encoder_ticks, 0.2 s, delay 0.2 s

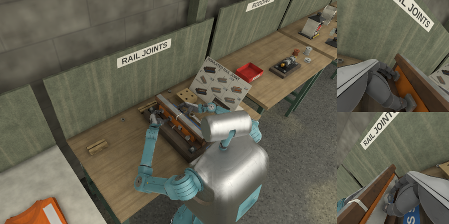R joints 35 51 -29 102 113 -27 21, 564 -168 115, 3 98 -22, 100 -2 4, 22, tips 15 21 124, 15 73 125, 6 43 74. L joints 52 17 -46 94 40 -36 78, 607 -64 113, 5 -94 -35, -100 -5 0, 71, tips 15 -4 125, 24 -90 125, 6 -90 125. Torso joints 209. Base. Camera -175 674 1329, 48 -48 -74, -64 -76 8
2441,2628,1717,3205,3337,1737,2290,22,15,21,124,15,73,125,6,43,74,2641,2239,1527,3121,2506,1641,2932,71,15,-4,125,24,-90,125,6,-90,125,209,0,0,2048

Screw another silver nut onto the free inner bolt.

2332,2470,1886,3156,3434,1669,1960,22,15,21,124,15,73,125,6,43,74,2639,2237,1529,3121,2500,1641,2935,72,16,-3,124,23,-90,126,7,-90,125,209,0,0,2048
